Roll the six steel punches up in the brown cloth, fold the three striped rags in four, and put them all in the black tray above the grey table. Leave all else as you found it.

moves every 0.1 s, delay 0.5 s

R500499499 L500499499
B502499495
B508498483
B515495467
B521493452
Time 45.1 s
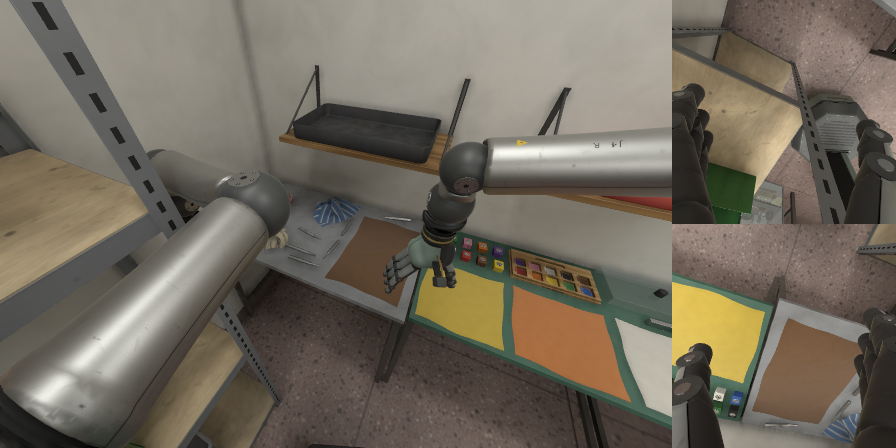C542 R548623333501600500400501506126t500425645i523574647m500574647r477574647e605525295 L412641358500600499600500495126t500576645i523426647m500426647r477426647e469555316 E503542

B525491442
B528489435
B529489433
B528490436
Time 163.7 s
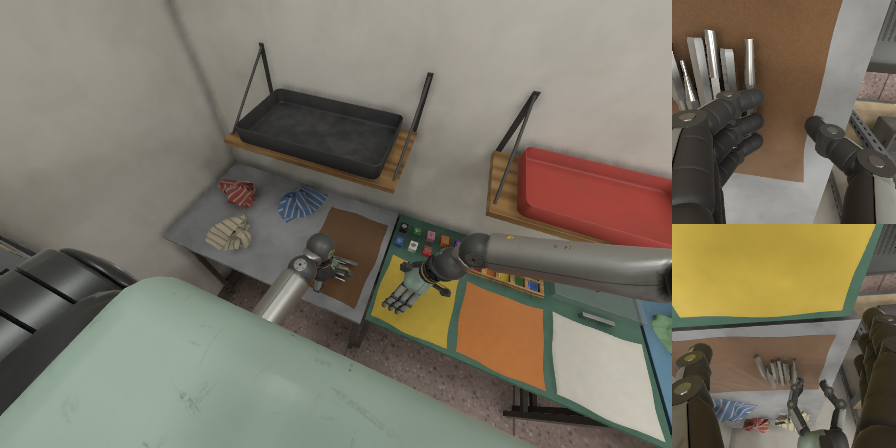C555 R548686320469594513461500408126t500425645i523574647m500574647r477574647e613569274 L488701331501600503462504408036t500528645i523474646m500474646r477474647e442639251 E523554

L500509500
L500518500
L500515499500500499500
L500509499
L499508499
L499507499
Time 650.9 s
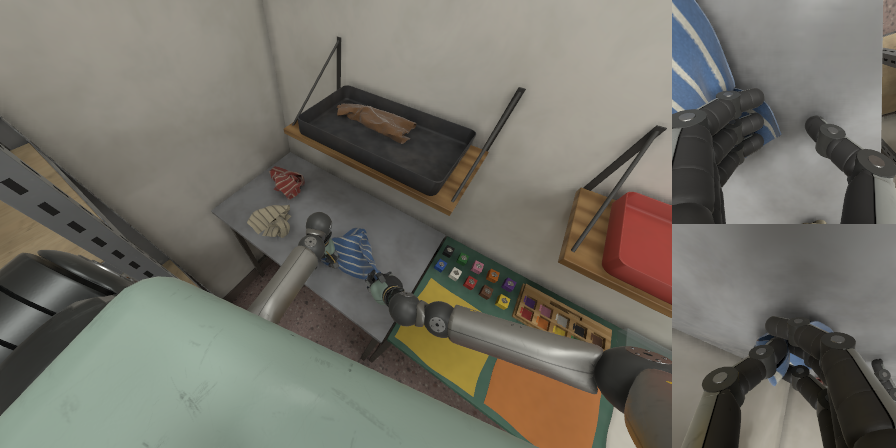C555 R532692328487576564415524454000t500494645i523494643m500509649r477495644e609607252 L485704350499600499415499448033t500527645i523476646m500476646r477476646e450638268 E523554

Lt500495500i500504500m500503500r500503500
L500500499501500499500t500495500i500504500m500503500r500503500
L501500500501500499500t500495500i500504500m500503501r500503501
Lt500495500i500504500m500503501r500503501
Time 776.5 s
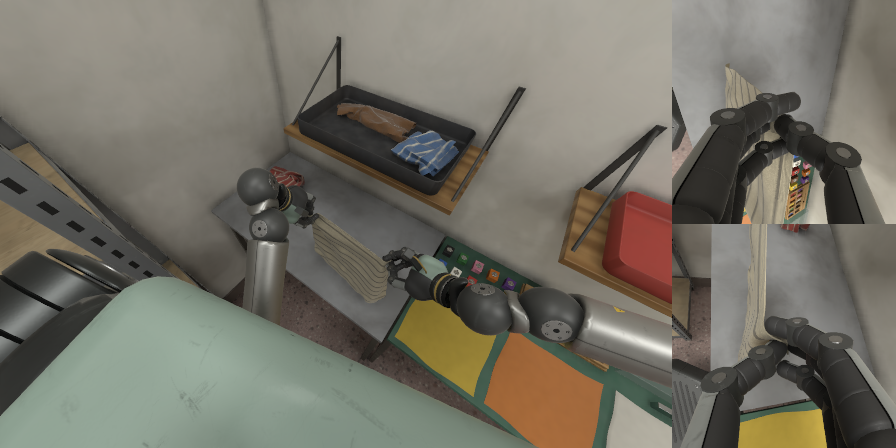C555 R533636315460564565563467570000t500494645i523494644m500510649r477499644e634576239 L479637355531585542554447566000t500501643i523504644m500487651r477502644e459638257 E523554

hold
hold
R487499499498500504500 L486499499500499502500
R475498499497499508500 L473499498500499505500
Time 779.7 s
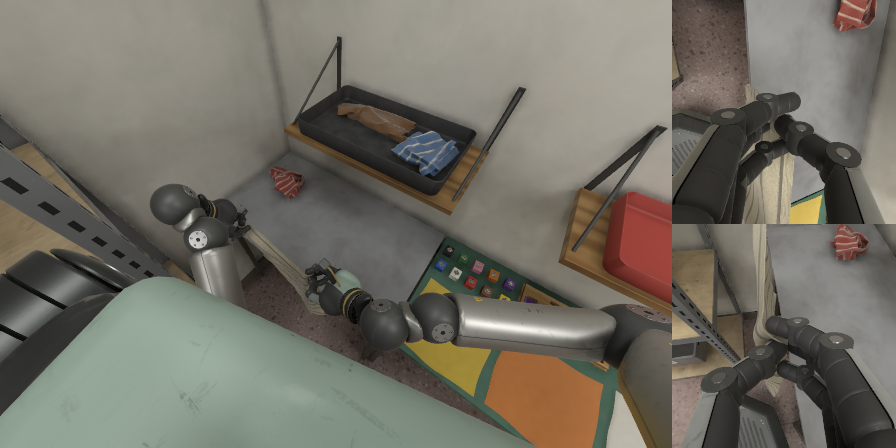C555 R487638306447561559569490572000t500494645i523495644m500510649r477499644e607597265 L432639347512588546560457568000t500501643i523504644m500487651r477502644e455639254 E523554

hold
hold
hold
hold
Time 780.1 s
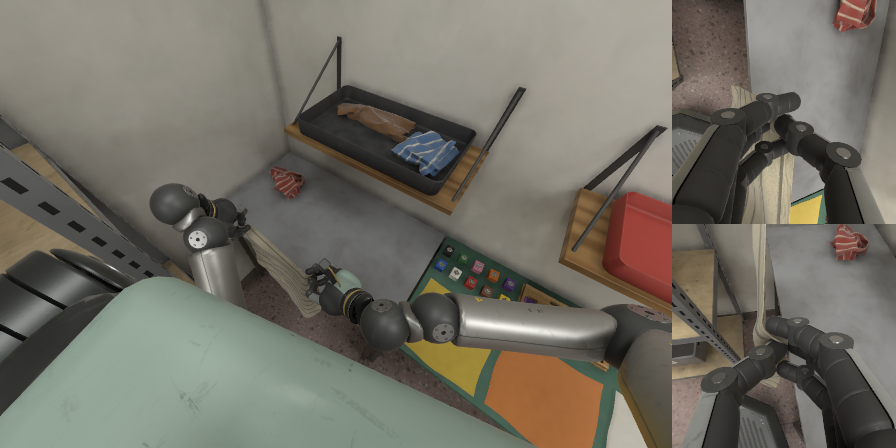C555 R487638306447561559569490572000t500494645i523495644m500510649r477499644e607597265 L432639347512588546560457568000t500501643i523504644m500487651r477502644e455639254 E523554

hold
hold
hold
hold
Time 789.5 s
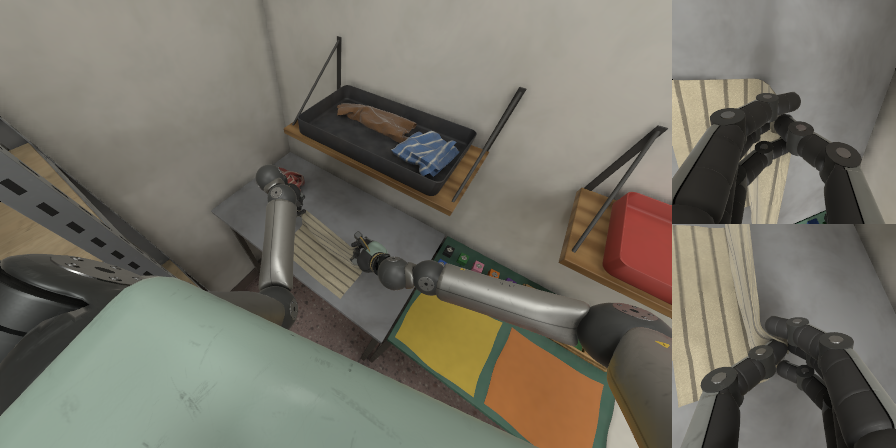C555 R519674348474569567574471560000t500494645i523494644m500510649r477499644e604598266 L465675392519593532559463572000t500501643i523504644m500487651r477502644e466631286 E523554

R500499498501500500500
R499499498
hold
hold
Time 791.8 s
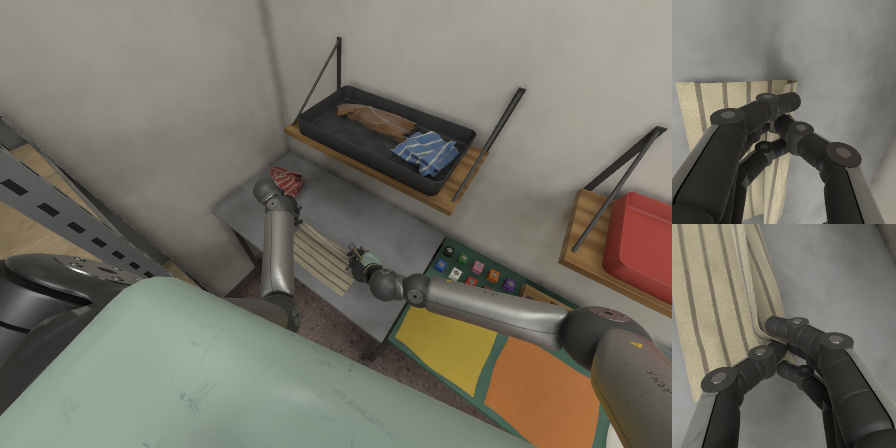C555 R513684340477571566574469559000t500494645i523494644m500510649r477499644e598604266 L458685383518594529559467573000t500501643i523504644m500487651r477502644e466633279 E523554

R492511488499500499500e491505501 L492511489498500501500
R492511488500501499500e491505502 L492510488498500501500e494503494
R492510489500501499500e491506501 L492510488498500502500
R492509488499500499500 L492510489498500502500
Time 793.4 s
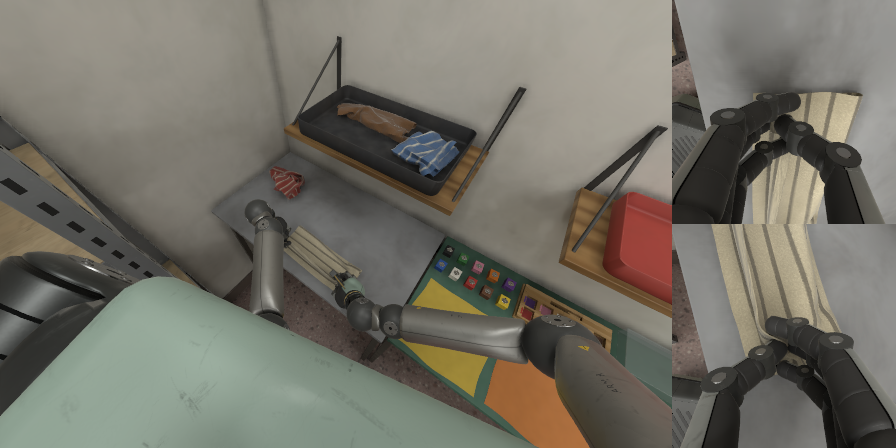C555 R504697328481574565574468559000t500494645i523494644m500510649r477499644e590611265 L449697370513597521561476575000t500501643i523504644m500487651r477502644e463636272 E523554

R514481518501501502500e511491501 L513480517503500498500
R516482519501500501500e511490501 L515481519503500499500
R516483520501500502500e510490501 L516482520503500499500
R517484521502500502500e509490501 L516484520503500498500
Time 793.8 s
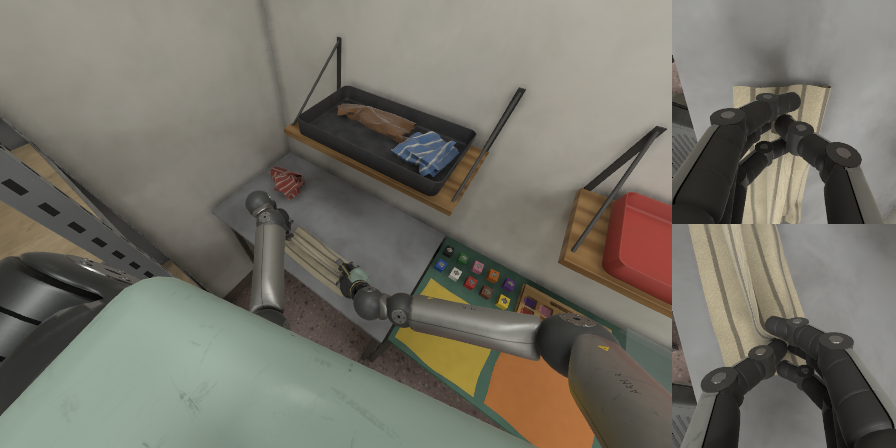C555 R508688334480573566577470557000t500494645i523494644m500510649r477499644e596607264 L453689375515596524561472575000t500501643i523504644m500487651r477502644e462635275 E523554

R517488520502500501500e507492502 L516488520504500498500
R516493520502500501500e505494502 L517493520504500498500
R516498520502500501500e502495502 L516498519504500497500
R516502519502500501500e500497502 L515502518504500497500
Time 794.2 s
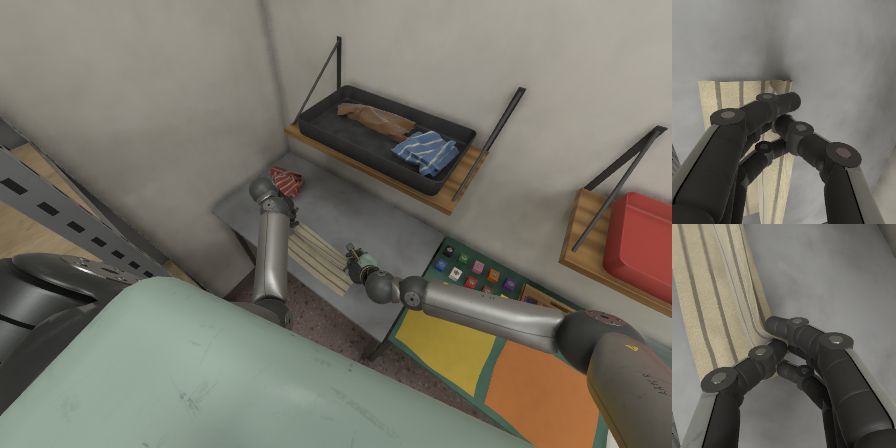C555 R515680343478571567578472556000t500494645i523494644m500510649r477499644e601603265 L459680384517595528560468573000t500501643i523504644m500487651r477502644e463634281 E523554

R513506516502500501500e498499502 L513505516503500499500
R510508513502500501500 L511507513
R509509511502500501500 L509509512501500500500
R509510509 L507510509
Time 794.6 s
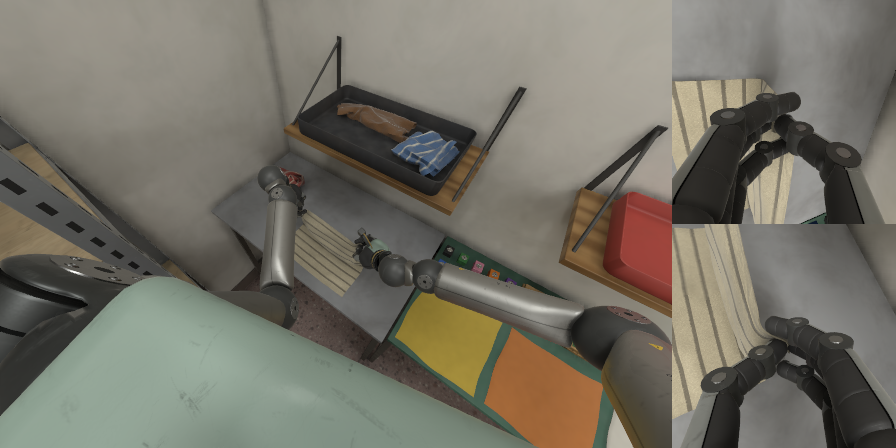C555 R522676352477569569579472555000t500494645i523494644m500510649r477499644e603600265 L466676393520592533559462571000t500501643i523504644m500487651r477502644e468630287 E523554

R505506505501500500500 L505505505501500500500
hold
R500499498
hold
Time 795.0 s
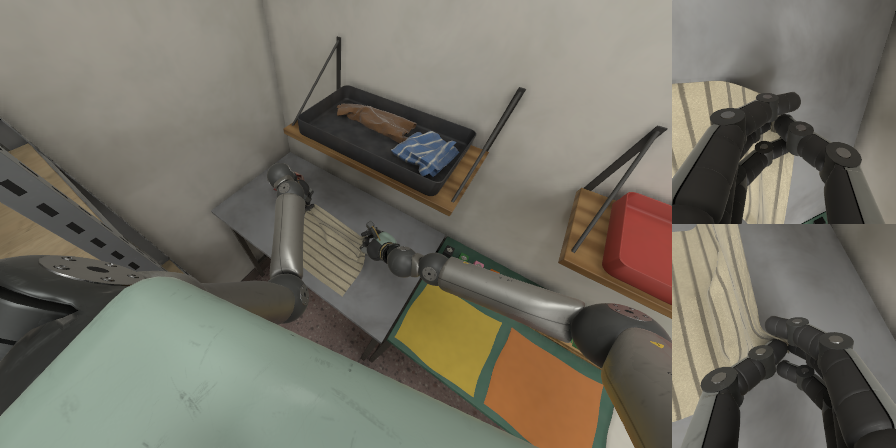C555 R527679359475566571579472554000t500494645i523494644m500510649r477499644e602600266 L471679400521591536558459570000t500501643i523504644m500487651r477502644e472627292 E523554

R500499499
hold
hold
R499502498 L499502498
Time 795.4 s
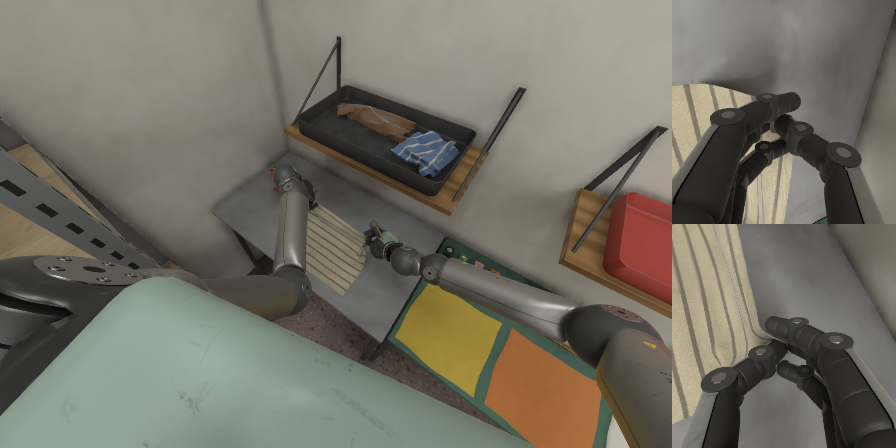C555 R529682362475566571579471554000t500494645i523494644m500510649r477499644e601601265 L473682403521591536558458570000t500501643i523504644m500487651r477502644e472626292 E523554

R497506495499500500500 L497506496499500500500
R493507490499500499500 L494508491497500501500
R489505486499500499500e496503501 L490506486
R487503483498500499500e497502501 L487503483498500501500
R487501482498500499500e498503500 L487502482498500501500
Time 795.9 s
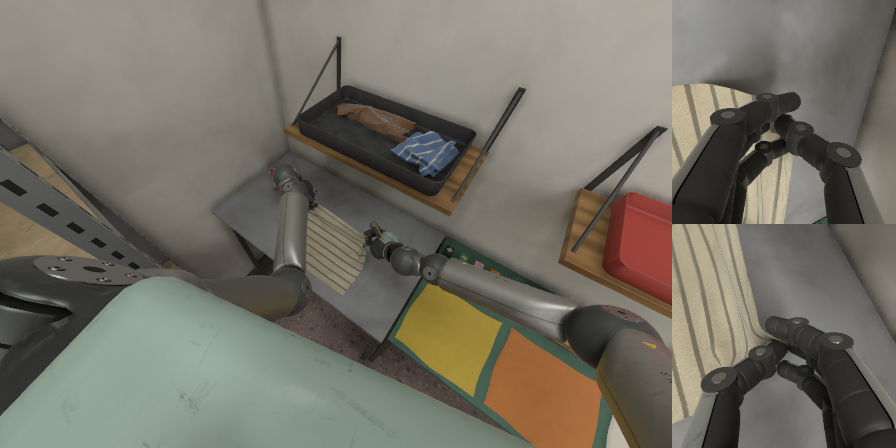C555 R529682362475566571579471554000t500494645i523494644m500510649r477499644e601601265 L473682403521591537558458570000t500501643i523504644m500487651r477502644e472626292 E523554

R487503480498500499500e497505498 L487502481498500501500
R487505480498501499500e495506498 L487504480498500501500
R486505480498501499500e494506498 L486505481498500501500
R486505480499500498500e494506499 L485506481497500501500
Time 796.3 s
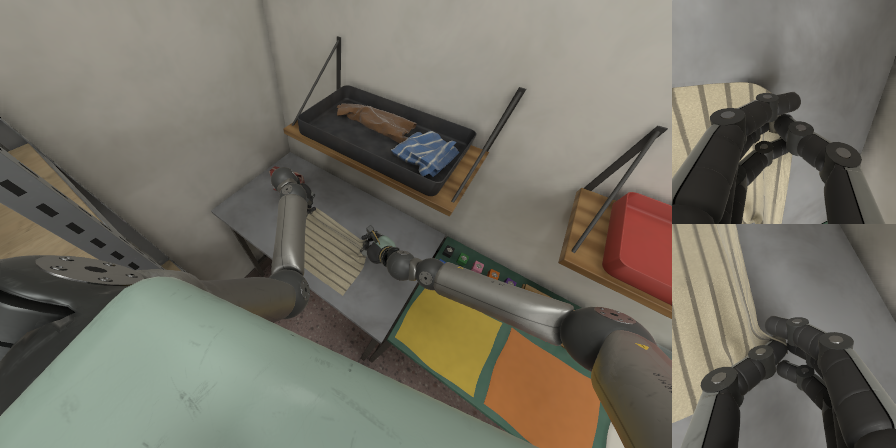C555 R525685357476567570579472555000t500494645i523494644m500510649r477499644e600603265 L470685398520592534558461571000t500501643i523504644m500487651r477502644e471628289 E523554

R486506480499500498500e494507499 L486506481497500502500
R487507482e493507498 L487506482498500502500
R488506484499500499500e493506498 L489506483498500501500
R490507485e493506499 L490507485498500501500
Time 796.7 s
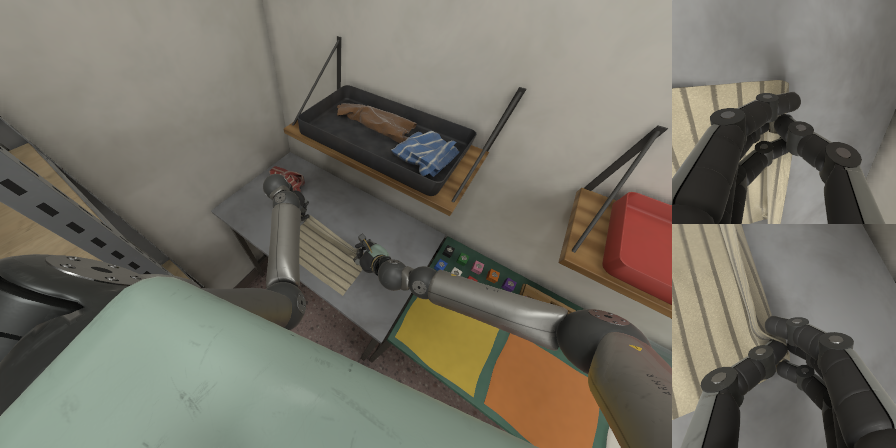C555 R520687349478570568579472555000t500494645i523494644m500510649r477499644e598605264 L464687390519593531559464572000t500501643i523504644m500487651r477502644e469631284 E523554

R490508486499501500500e493506499 L491508487498500501500
R491508487499501499500 L491508488498500501500
R491508487 L491508487498500502500
R491508486 L490508486498500502500
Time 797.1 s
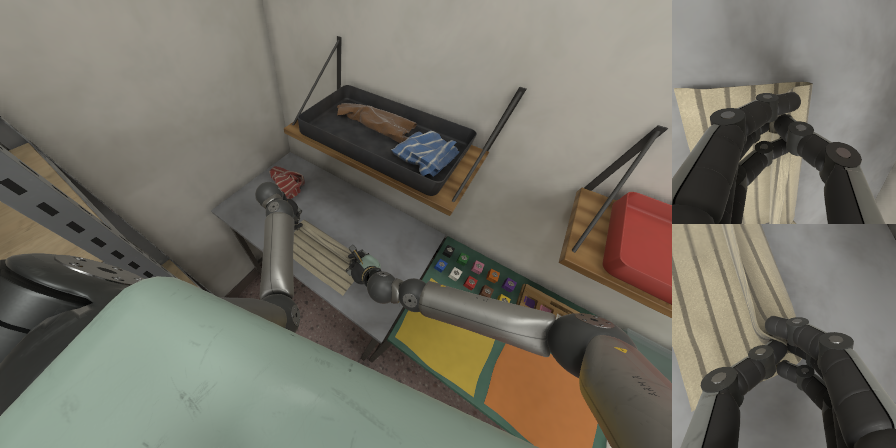C555 R514690341479571567578471555000t500494645i523494644m500510649r477499644e596608263 L458690382517595527560468573000t500501643i523504644m500487651r477502644e466633279 E523554

R491508486499500500500 L491508487498500501500
R491508486499500499500 L492508487498500501500
R493506490 L494506490
hold
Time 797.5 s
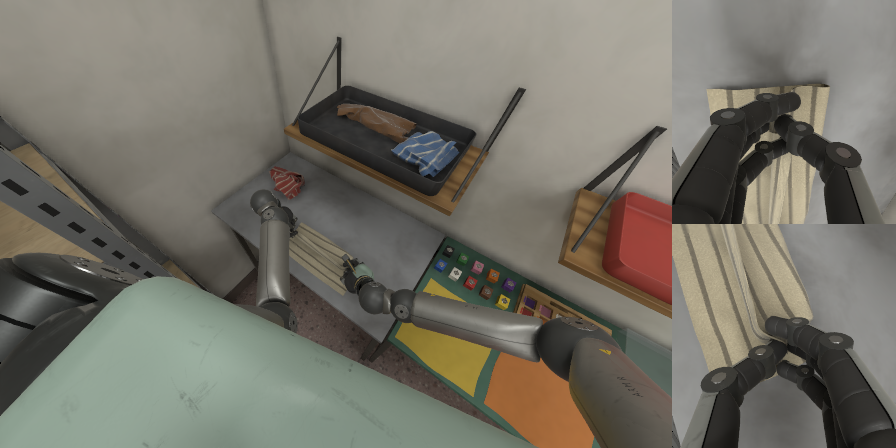C555 R510694336481573566578471555000t500494645i523494644m500510649r477499644e593611263 L454694377515596524560471574000t500501643i523504644m500487651r477502644e465635275 E523554

hold
L500499500
hold
hold
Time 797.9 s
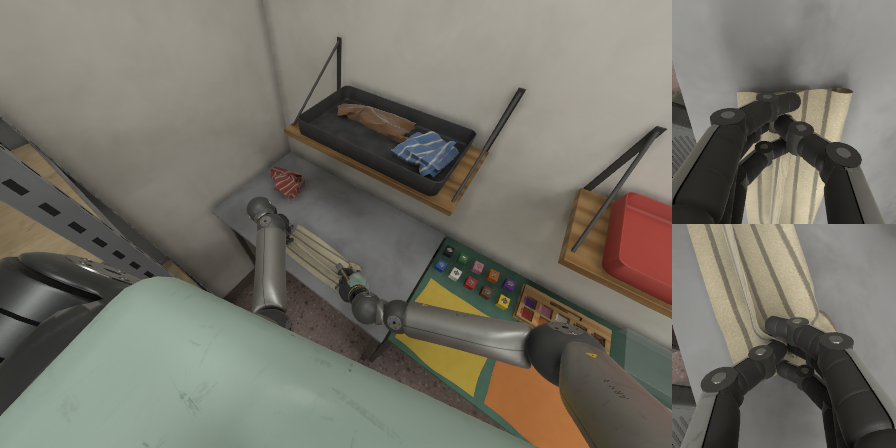C555 R506698330481574565578471555000t500494645i523494644m500510649r477499644e590614262 L450698371513597521561475575000t500501643i523504644m500487651r477502644e464636272 E523554

R501499499
Re501498503
hold
hold
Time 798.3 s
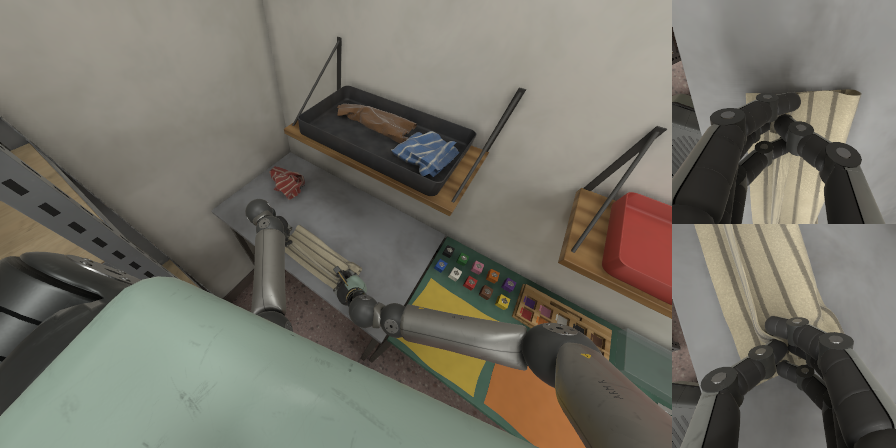C555 R505698330482574565578471555000t500494645i523494644m500510649r477499644e590614262 L449698371513597521561475575000t500501643i523504644m500487651r477502644e464636273 E523554

hold
R499499497 L499500497
R498500494 L497502495
R497500493 L496503494
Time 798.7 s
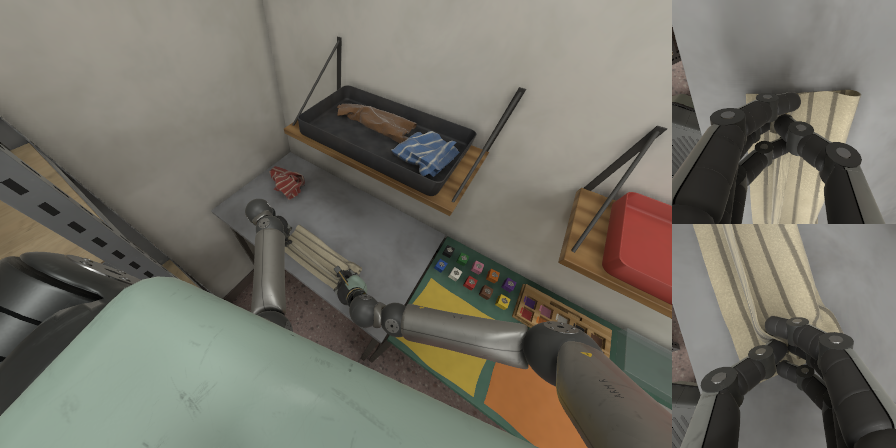C555 R506698330482574565578471555000t500494645i523494644m500510649r477499644e590613263 L449698371513597521561475575000t500501643i523504644m500487651r477502644e464636273 E523554

R496500494 L496503494
R497500494 L497503495
R498500494 L497503495
hold
R500499498
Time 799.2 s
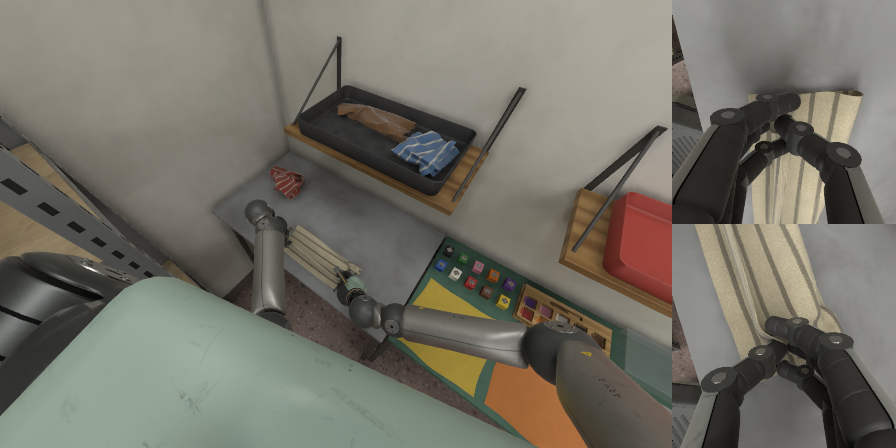C555 R505698328482574565578471555000t500494645i523494644m500510649r477499644e590613262 L448699370513597521561475575000t500501643i523504644m500487651r477502644e464636272 E523554

hold
hold
R500499497 L499499498499500500500m500517493
R499499496t500504496i500508501m500494496r500507501 L498498497t500499498i500492502m500510495r500493502
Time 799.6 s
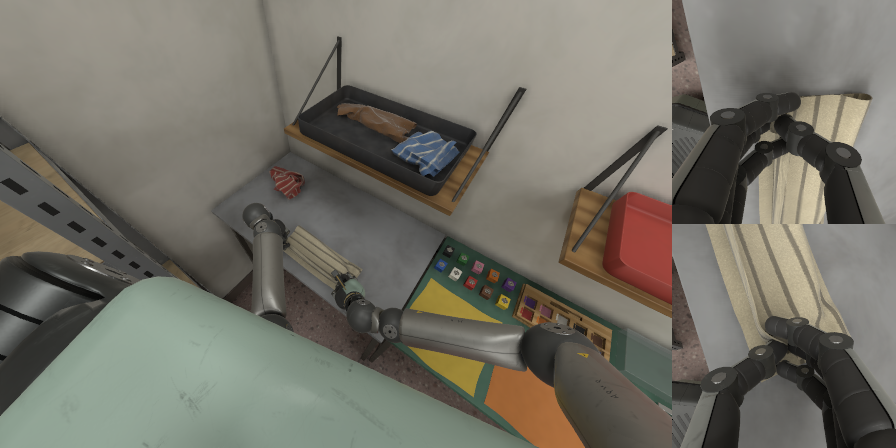C555 R504698326482574565578471555000t500494645i523494644m500510649r477499644e589614262 L447700368513597521561475575000t500501643i523504644m500487651r477502644e465636271 E523554

R498500495t500489500i500521503m500507498r500520503 L497498496498500501500t500516501i500481503m500496496r500485502
R498500495t500480500i500525502m500511498r500525503 L497498496t500526501i500476502m500487496r500472502
R498499494t500476501i500527502m500515499r500519502 L497498496499500501500t500525502i500475502m500484497
R498498494t500482501m500514500r500515501 L497497496498500500500t500520501i500484501m500487499r500483501
R497499493t500490500i500511500r500508500e499499502 L496497495498500500500i500489500
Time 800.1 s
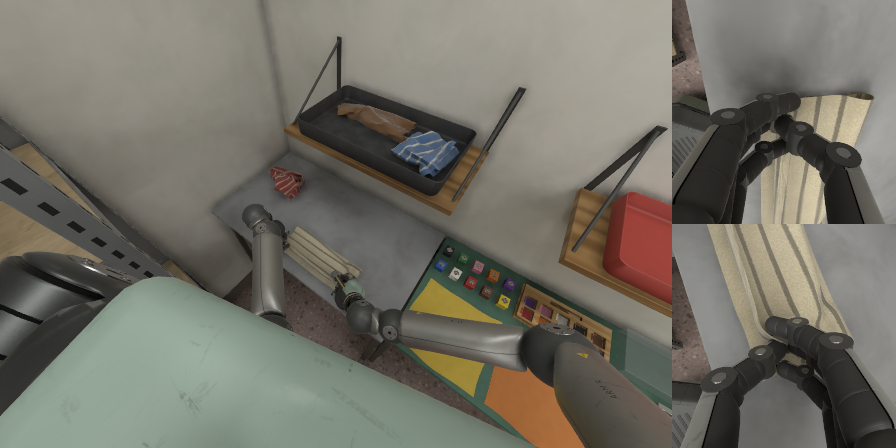C555 R504698326482574565578471555000t500494645i523494644m500510649r477499644e589614262 L447700368513597520561476575000t500501643i523504644m500487651r477502644e464636271 E523554

R497499493t500496500 L496497495499500501500t500506500i500495500r500496500
R497498493 L496497494499500501500t500502500r500498500
R497498493 L496497494
R497499493 L495497495499500501500
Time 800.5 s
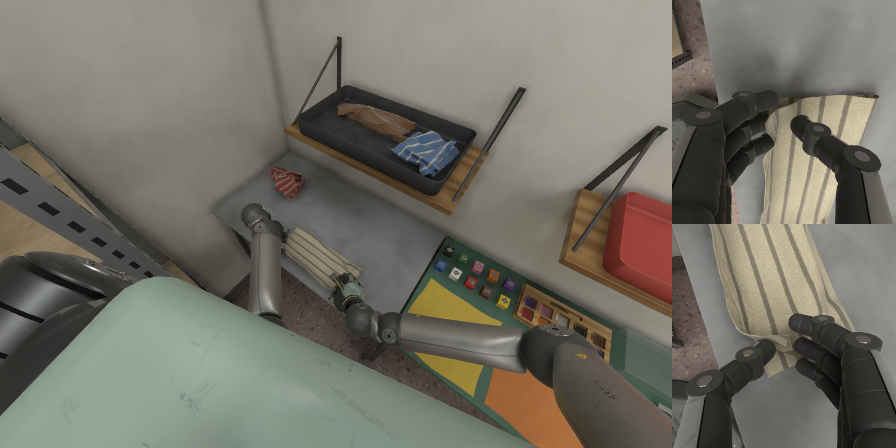C555 R503698324482574565578471555027t500477645i523521647m500521647r477522647e589614261 L445700366512598518561478576029t500522645i523479647m500475647r477478646e461636270 E523554

R497499493 L496497495498500501500
R496498492 L495496494
R496497491 L496495494499500500500
R497494490 L495493493499501500500
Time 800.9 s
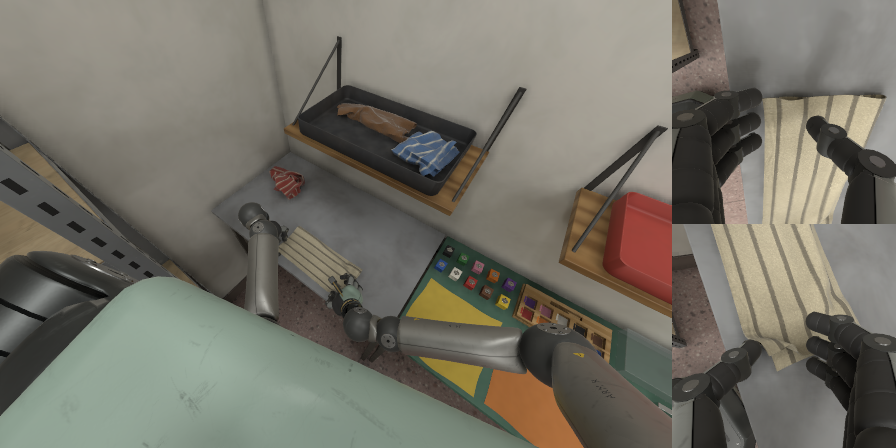C555 R502698321482574565578471555040t500470645i523528647m500528647r477528647e589614262 L444699364511598516561480576040t500530645i523472647m500472646r477472646e460637269 E523554

R498491489 L494490492499502499500
R499490488e503496503 L494489492499503499500
R499491488e503495503 L495489492499502499500
R499494493 L496493495499501499500
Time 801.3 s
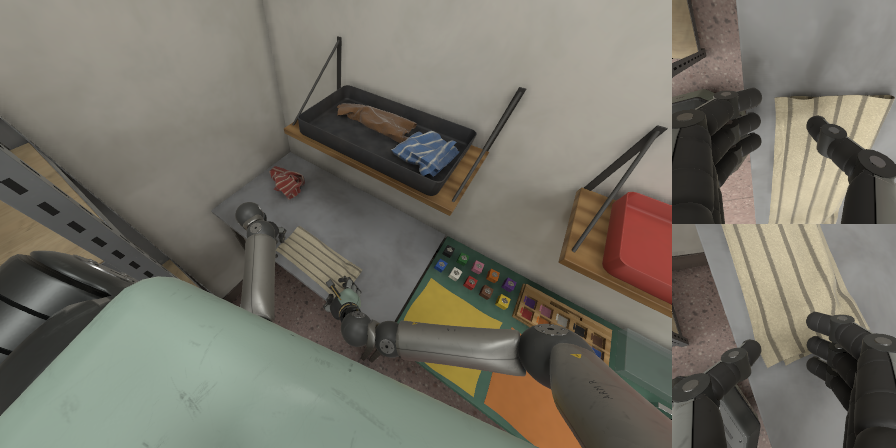C555 R500697318482574565578471555040t500470645i523528647m500528647r477528647e588615262 L441698362511598514561482577040t500530645i523472647m500472646r477472646e457637268 E523554

hold
hold
hold
hold
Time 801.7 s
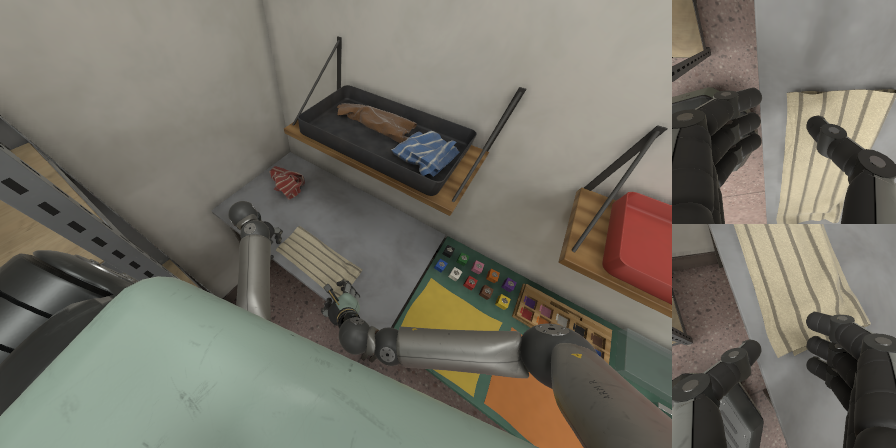C555 R499694314482574565578471555040t500470645i523528647m500528647r477528647e589613263 L439694359512599512564483575040t500530645i523472647m500472646r477472646e455638267 E523554

hold
R500499498
R499499498
hold
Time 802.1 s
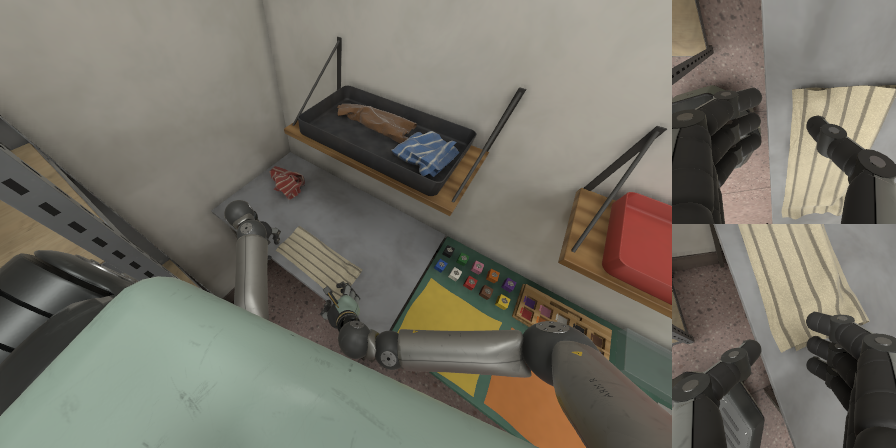C555 R499693313482574565578471555040t500470645i523528647m500528647r477528647e589613263 L438693359513599511564483575040t500530645i523472647m500472646r477472646e455638267 E523554

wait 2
R506496498502499502500 L508496498501508501500t500504500i500496500m500497500r500496500
R512492496503498503500 L516493498501515502500t500507500i500493500m500494500r500493500
R514491496504497503500 L520492497501518503500t500510500i500490500m500490500r500490500
R514491496504497503500e517492496 L519492498501518502500t500510500i500490500m500491500r500491500
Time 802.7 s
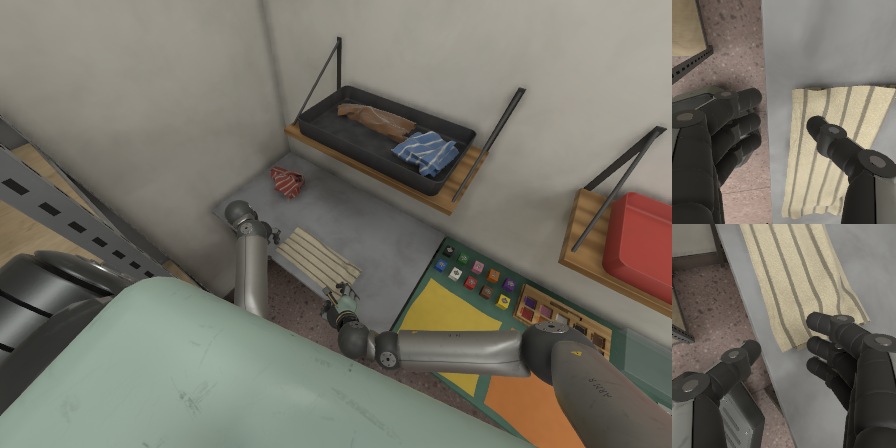C555 R499693312482574565578471555040t500470645i523528647m500528647r477528647e589614263 L438693359513599511564483575040t500530645i523472647m500472646r477472646e455638267 E523554

R514491496504497504500e519497488 L519492498501518502500i500493500
R513492496503497504500e520501482 L519492498501518502500
R513492496504497503500e519502479 L518494497501518502500r500498500
R514492497504497503500e519501478 L519495497501518502500
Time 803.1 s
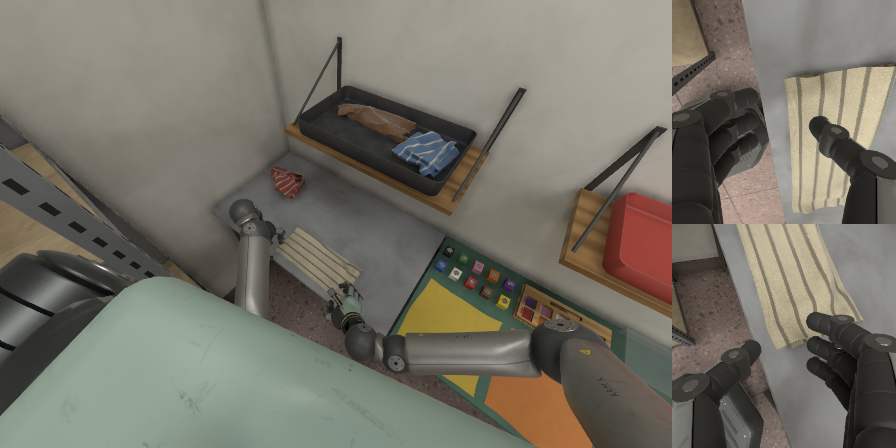C555 R502691311477571567578471556040t500470645i523528647m500528647r477528647e594610263 L444691358512599510577485562050t500535645i523467647m500467646r477467646e454638265 E523554

R514492497504497504500e518500478 L521496497501518502500
R514492497504497504500 L522498497500517502500
R514492497504497503500 L522499497500517502500
R514493497503497503500 L523501497500518502500
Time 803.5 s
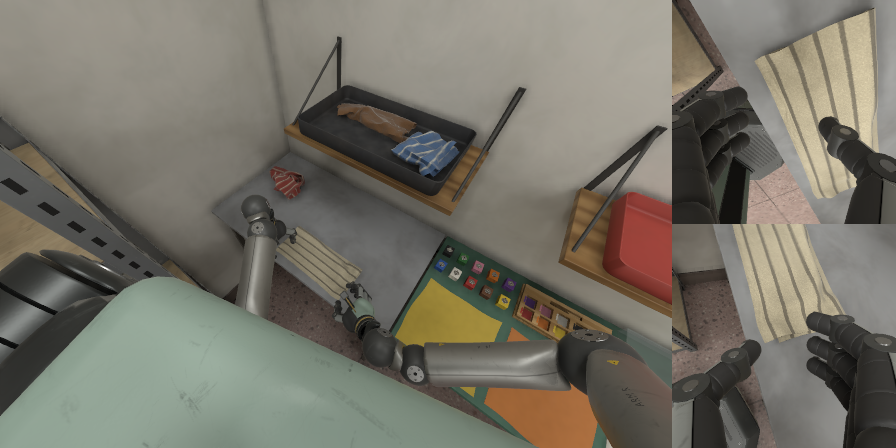C555 R508687310471566569576473558040t500470645i523528647m500528647r477528647e602610256 L452688358511599508591487538063t500541645i523460647m500461646r477461646e453638264 E523554

R514493498503497503500 L523502496500518502500
R514493498503497503500e515492487 L523503496500518502500
R514494498503497503500e515494482 L521504497500517502500
R515494498503496503500e514493484 L520504497500517502500
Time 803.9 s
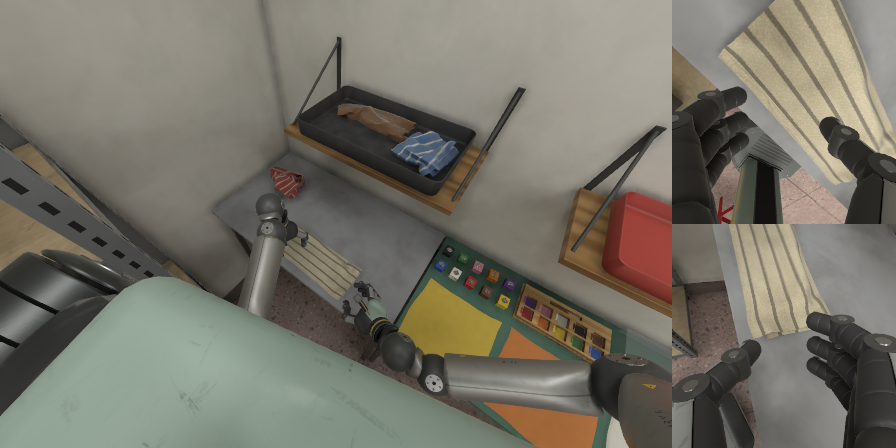C555 R514683309464560571575473560040t500470645i523528647m500528647r477528647e609608249 L461688357509599506599490512063t500541645i523460647m500461646r477460646e452638264 E523554

R515494498503496503500e514490489 L517506497500518502500
R514494499503497503500e512489493 L513508497500518503500
R514495499503497503500 L511509497499517503500
R514495498502497503500 L510509497499517502500
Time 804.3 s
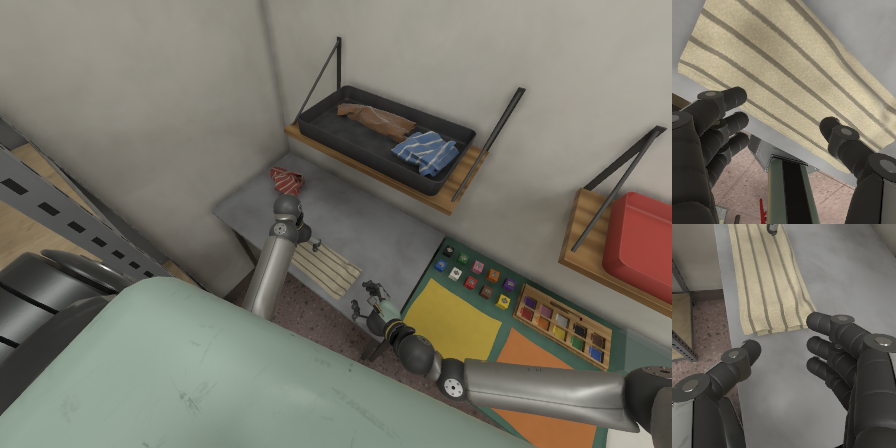C555 R520681309458555572574474563040t500470645i523528647m500528647r477528647e616605243 L471689356507600503599494485063t500541645i523460647m500461646r477460646e451638265 E523554

R514494498502497503500 L510510497499518502500
R513494499503497503500 L509509497499516502500
R508496499502498502500 L505505498500510501500
hold
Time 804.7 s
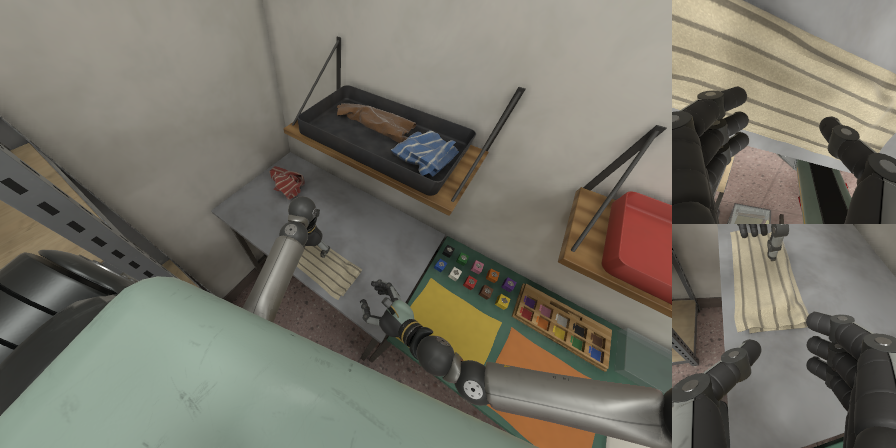C555 R526678309452550572571475565040t500470645i523528647m500528647r477528647e621601239 L478693355502600501591498459063t500541645i523460647m500461646r477460646e450638267 E523554

hold
hold
hold
hold
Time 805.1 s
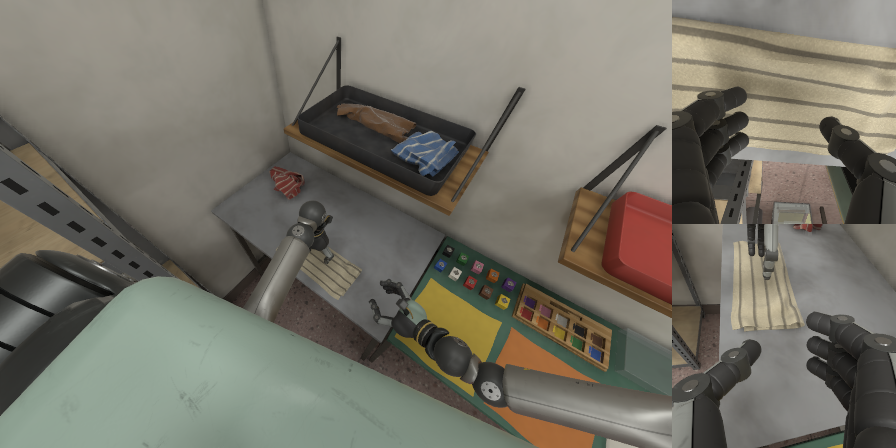C555 R531676308447546571570476567040t500470645i523528647m500528647r477528647e625597236 L482697354500600500580500440063t500541645i523460647m500461646r477460646e450638269 E523554

R499500500
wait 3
L500505500500501500500
L500511501500502500500
L499512501500502500500
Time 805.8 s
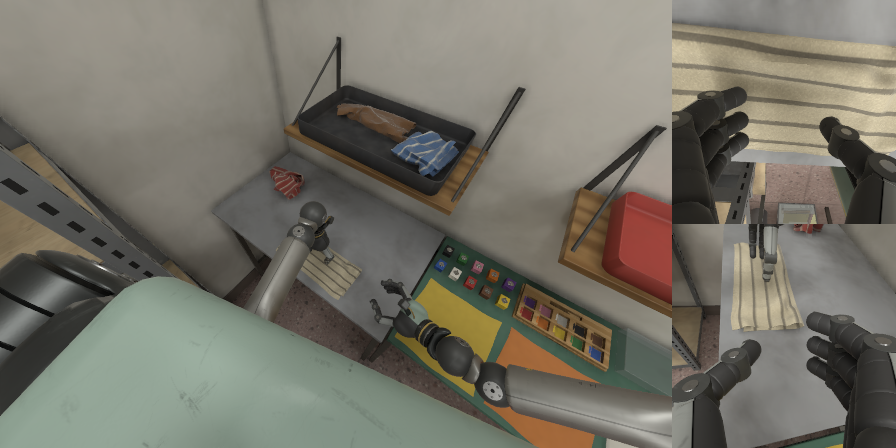C555 R531676308447546571570476568040t500470645i523528647m500528647r477528647e625597236 L482697354500600500580500439063t500541645i523460647m500461646r477460646e450638269 E523554

L499511501500502500500
L499508500
L500505500
L500504500
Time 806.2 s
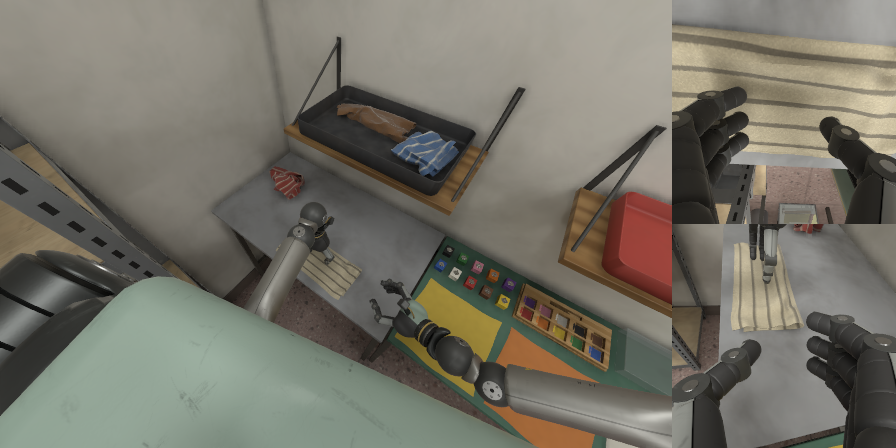C555 R531676308447546571570476567040t500470645i523528647m500528647r477528647e625597236 L482699354500600500579500438063t500541645i523460647m500461646r477460646e450638270 E523554

L499503499
L499502499
hold
hold
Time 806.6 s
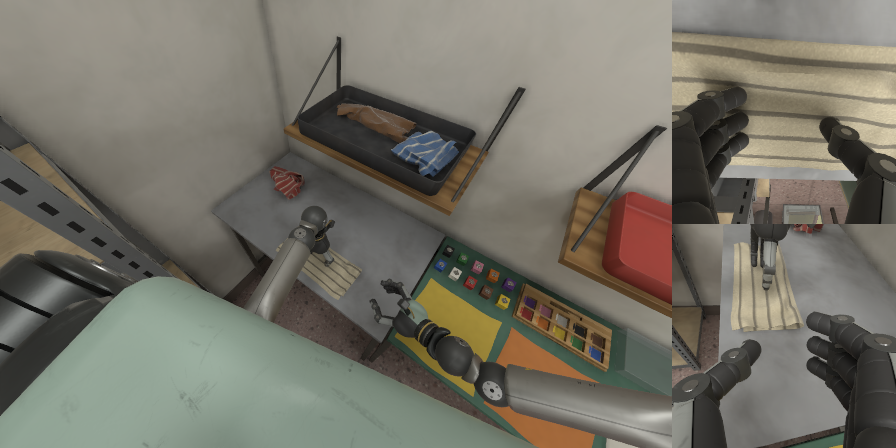C555 R531676308447546571570476567040t500470645i523528647m500528647r477528647e625597236 L482703354500600500577500437063t500541645i523460647m500461646r477460646e450638270 E523554

Lt500498500i500502500m500502500r500502500
L499500499500500500500t500495500i500505500m500505500r500505500
Lt500491500i500509500m500509500r500509500
Lt500489500i500511500m500511500r500511500
Lt500488500i500512500m500512500r500512500
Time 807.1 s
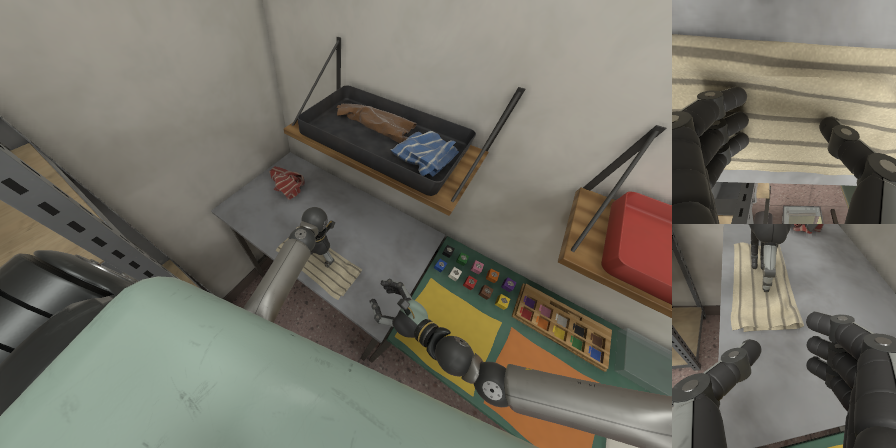C555 R531676308447546571570476567040t500470645i523528647m500528647r477528647e625597236 L482704355500600500578500437063t500541645i523460647m500461646r477460646e450638270 E523554

L500500499500500500500i500508500m500507500r500507500
Lt500494499i500503500m500502500r500503500
Lt500489497i500505499m500505499r500505499
Lt500486496i500507499m500507499r500507499
hold
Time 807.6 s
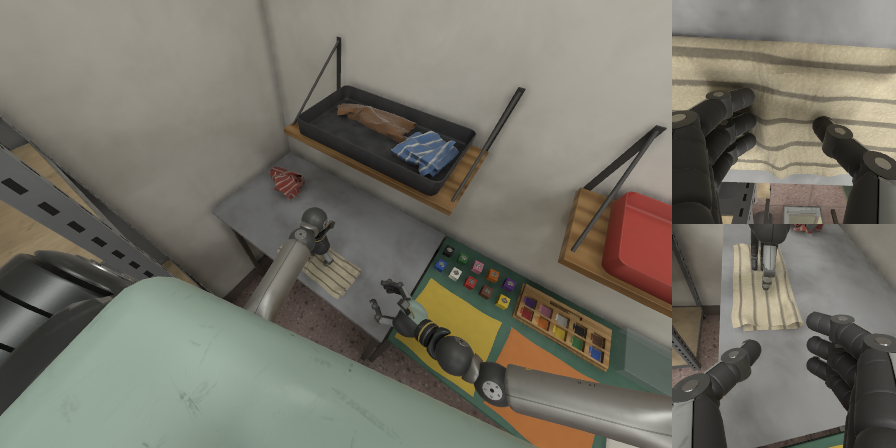C555 R531676308447546571570476567040t500470645i523528647m500528647r477528647e625597236 L482704355499600500578501437043t500532645i523470647m500471646r477471647e450638270 E523554

Lt500491498i500506499m500506499r500506499
Li500505499m500505499r500505499
L499500500t500499501i500503500m500503500r500503500
Lt500502501
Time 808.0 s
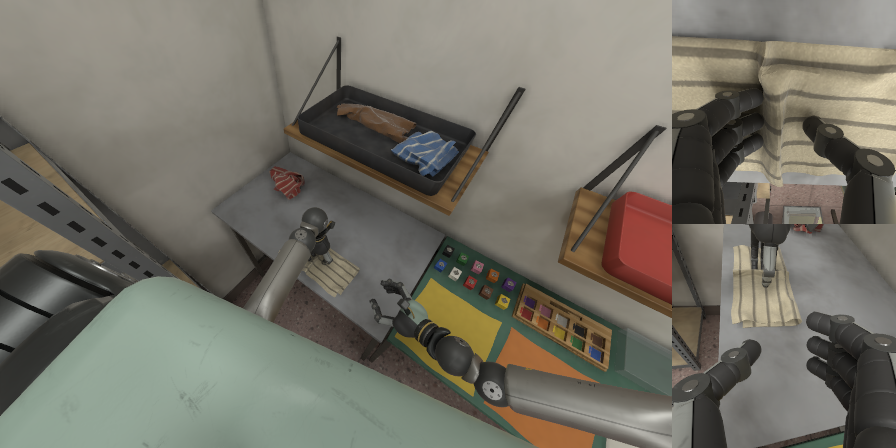C555 R531676308447546571570476567040t500470645i523528647m500528647r477528647e625597236 L482704354499600500578501437027t500522643i523476646m500477646r477477646e450638270 E523554

Lt500503502m500500501
Lt500503502i500500501r500500501
Lt500503502r500499501
L500500499
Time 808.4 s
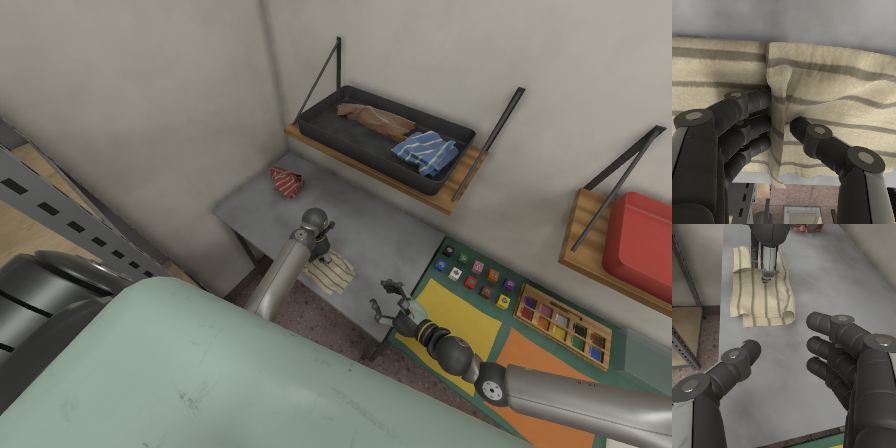C555 R531676308447546571570476567040t500470645i523528647m500528647r477528647e625597236 L482704354499600500578501437013t500514642i523482645m500483645r477483645e450638270 E523554

hold
hold
R492496501504500503500
R484493502508500506500 Lt500502500
R481492502509499507500
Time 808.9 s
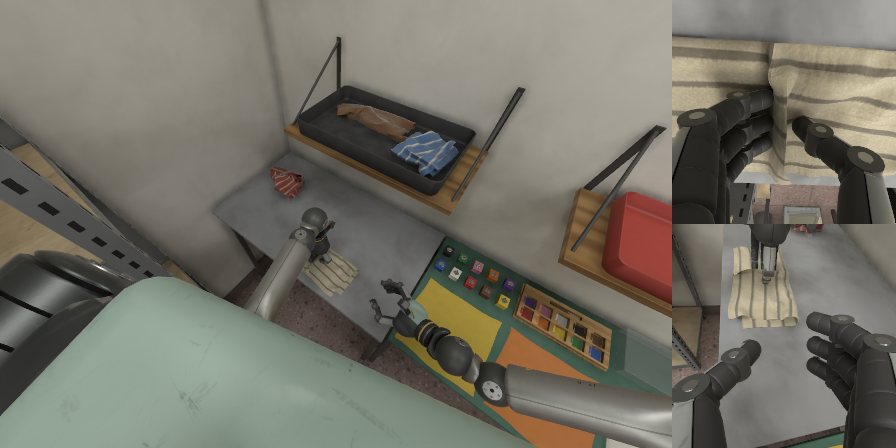C555 R531676309447546571570476567040t500470645i523528647m500528647r477528647e625597236 L482704355499600500578501437016t500517644i523482646m500483646r477483646e450638270 E523554

R482492502508499507500e488514504 Lt500502501
R489495501505500504500e492509504
hold
hold
hold
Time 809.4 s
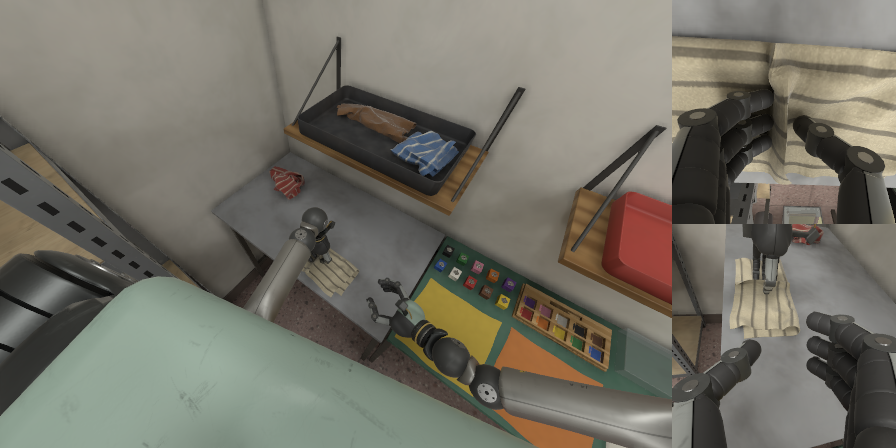C555 R527674309444537574571475566040t500470645i523528647m500528647r477528647e622602236 L482704355499600500578501437017t500518644i523482646m500483646r477483646e450638270 E523554

L501500498
L502500497
L503501496
R499499499 L503501496
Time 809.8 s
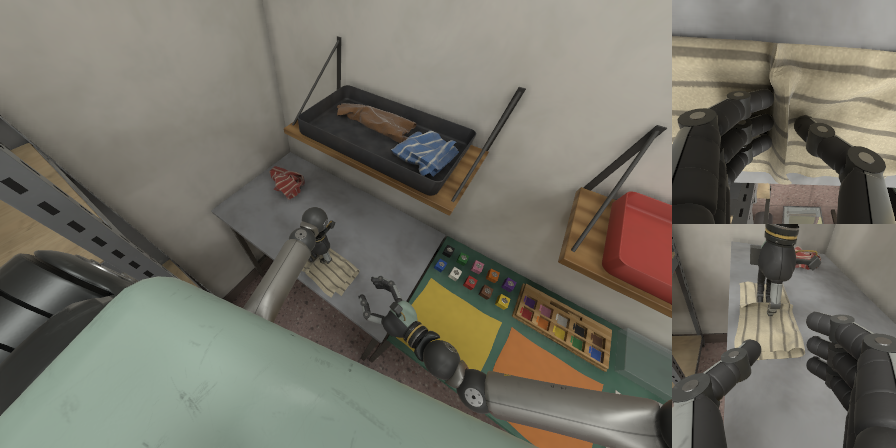C555 R523672310442530576572475565040t500470645i523528647m500528647r477528647e620604237 L482704355499600500578501437018t500518644i523482646m500483646r477483646e450638270 E523554

L503501496
L503501496
L503501496
L502501496
L502501496
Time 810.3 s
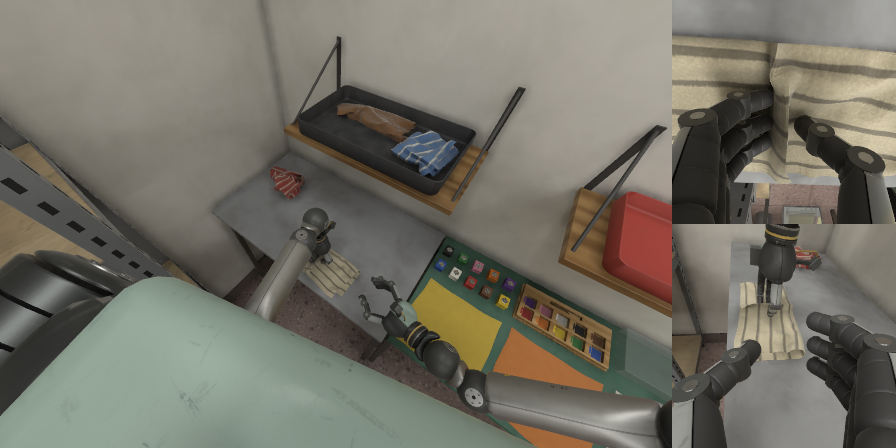C555 R523672310442530576572475565040t500470645i523528647m500528647r477528647e620604236 L483704354499600500578501437017t500518644i523482646m500483646r477482646e450638270 E523554

L503501496
hold
hold
hold
